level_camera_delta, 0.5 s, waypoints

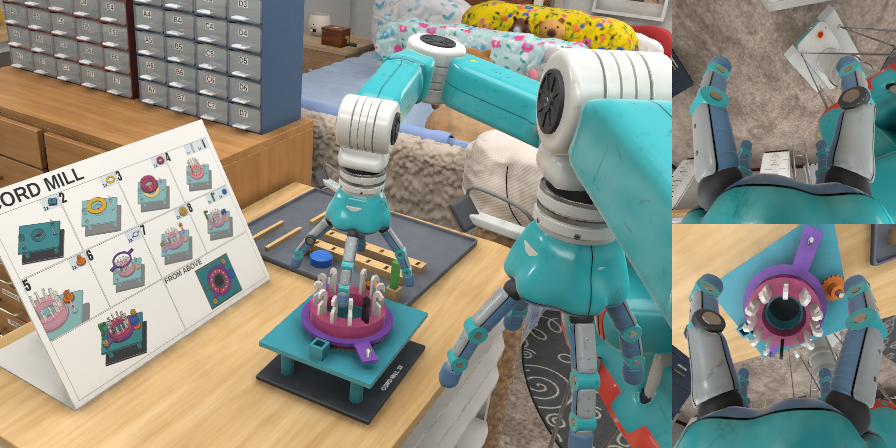R 48 491 848, -3 100 -1, 98 3 -18, 126, tips 0 -79 120, 78 0 120, 0 79 120, -78 0 120. L 178 335 438, 0 100 0, -9 0 100, 126, tips 0 73 123, 73 0 123, 0 -73 123, -73 0 123. Base. Camera 1380, 2 44 90, 100 -5 0

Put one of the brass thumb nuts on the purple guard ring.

R500485501500500500499t500509503i492500503m500492503r507500503 L500500500 B500500500
